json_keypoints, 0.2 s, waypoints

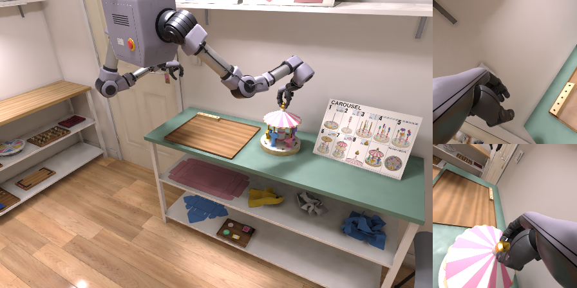R 544 -376 251, 0 -1 -100, 29 96 -1, 19, tips 15 31 123, 22 65 125, 5 64 124, -11 40 61, -27 37 56. L 382 303 305, 36 12 -92, -93 13 -35, 25, tips 15 -27 124, 22 -67 125, 5 -67 125, -11 -40 66, -27 -37 59. Base. Camera -674 -1148 885, 58 62 -52, 71 -70 -4
{"right": {"points": [544.1, -375.1, 371.4, 538.0, -394.4, 251.5, 549.4, -357.2, 251.2], "thumb": [15.2, 30.5, 123.4], "index": [22.1, 64.9, 124.6], "middle": [5.0, 63.9, 123.9], "ring": [-11.4, 40.2, 61.2], "little": [-27.1, 37.4, 55.8]}, "left": {"points": [338.3, 288.7, 415.5, 360.6, 306.0, 296.8, 402.4, 300.2, 312.3], "thumb": [15.2, -26.8, 124.4], "index": [22.2, -66.7, 125.2], "middle": [5.0, -66.8, 125.4], "ring": [-11.3, -40.3, 66.0], "little": [-27.0, -37.2, 59.0]}, "base": [0.0, 0.0, 0.000]}

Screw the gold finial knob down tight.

{"right": {"points": [543.8, -374.0, 368.3, 537.6, -385.3, 248.4, 549.0, -363.8, 248.2], "thumb": [18.4, 58.5, 111.9], "index": [21.1, 48.7, 119.6], "middle": [5.0, 51.2, 118.9], "ring": [-11.4, 40.7, 58.3], "little": [-27.1, 37.4, 54.3]}, "left": {"points": [338.5, 289.0, 415.7, 360.8, 306.3, 296.9, 402.6, 300.5, 312.4], "thumb": [15.1, -26.2, 124.4], "index": [21.8, -66.8, 125.2], "middle": [5.0, -67.3, 125.3], "ring": [-11.4, -40.3, 66.1], "little": [-27.2, -37.1, 59.0]}, "base": [0.0, 0.2, 0.000]}
